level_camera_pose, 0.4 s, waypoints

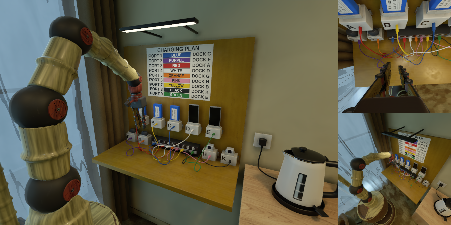R -167 332 946, 8 98 16, 89 0 -46, 24. Base. Camera 552, 0 26 97, 100 0 0
R458583486508598516589500454024 B500500500

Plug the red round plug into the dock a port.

R488589470514595528589500454024
